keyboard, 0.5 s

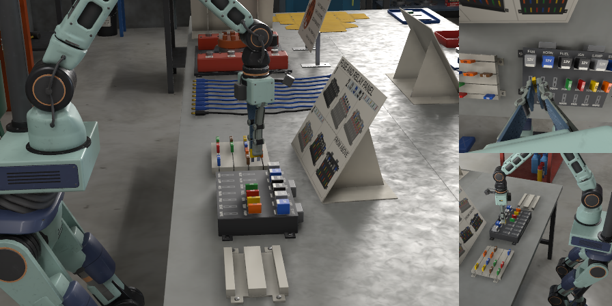R 49 631 1702, -1 100 0, 35 1 -94, 8. Base. Camera 1558, -1 36 93, 100 3 0

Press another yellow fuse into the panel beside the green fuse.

> a11 f27 s53 e17 x8
